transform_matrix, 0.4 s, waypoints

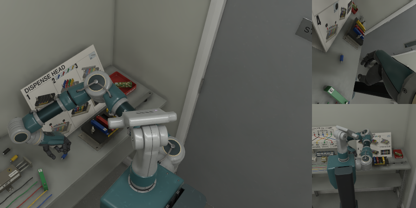R 475 -67 122, -29 2 -96, -28 -96 6, 31, tips 15 23 124, 24 69 125, 6 70 125, -10 41 66, -21 39 59. Base. Camera -190 478 1331, 31 -61 -73, -82 -56 12
matrix: 0.915 -0.284 -0.287 0.475 -0.290 -0.957 0.024 -0.067 -0.282 0.061 -0.958 0.122; gripper: 0.031; thumb: 0.015 0.023 0.124; index: 0.024 0.069 0.125; middle: 0.006 0.070 0.125; ring: -0.010 0.041 0.066; little: -0.021 0.039 0.059
base: 0.000 0.000 0.000

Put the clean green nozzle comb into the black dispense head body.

matrix: 0.833 -0.479 -0.276 0.495 -0.474 -0.876 0.086 0.019 -0.283 0.059 -0.957 0.092; gripper: 0.032; ring: -0.010 0.041 0.067
